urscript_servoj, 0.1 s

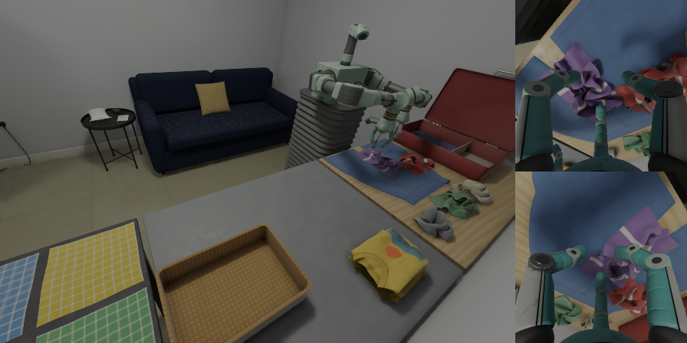R joints 99 28 -99 109 -115 100 129, 456 -93 948, 0 0 -100, -19 98 0, 43, tips 0 -30 147, 25 15 146, -25 15 146. L joints 78 32 -72 120 -142 133 118, 412 122 946, 0 0 -100, 15 99 0, 63, tips 0 40 147, 34 -20 147, -34 -20 147. Torso joints 347. Base. Camera 972 -1214 1492, -65 45 -61, 51 85 8
servoj([1.7269, 0.4808, -1.7304, 1.8977, -2.0076, 1.7409, 2.2441]) # right
rq_move(177) # right
set_thumb([0.000, -0.030, 0.147]) # right
set_index([0.025, 0.015, 0.146]) # right
set_middle([-0.025, 0.015, 0.146]) # right
servoj([1.3631, 0.5609, -1.2541, 2.0979, -2.4830, 2.3284, 2.0674]) # left
rq_move(141) # left
set_thumb([0.000, 0.040, 0.147]) # left
set_index([0.034, -0.020, 0.147]) # left
set_middle([-0.034, -0.020, 0.147]) # left
set_torso([0.347])
set_base([0.000, 0.000, 0.0000])

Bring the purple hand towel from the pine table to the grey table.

servoj([1.6987, 0.4426, -1.7320, 1.8450, -2.0232, 1.7320, 2.2884]) # right
rq_move(172) # right
set_thumb([0.000, -0.031, 0.147]) # right
set_index([0.027, 0.016, 0.146]) # right
set_middle([-0.027, 0.016, 0.147]) # right
servoj([1.3459, 0.5447, -1.2757, 2.0819, -2.4935, 2.2975, 2.1368]) # left
rq_move(140) # left
set_index([0.035, -0.020, 0.147]) # left
set_middle([-0.035, -0.020, 0.147]) # left
set_torso([0.343])
set_base([0.000, 0.000, -0.0001])
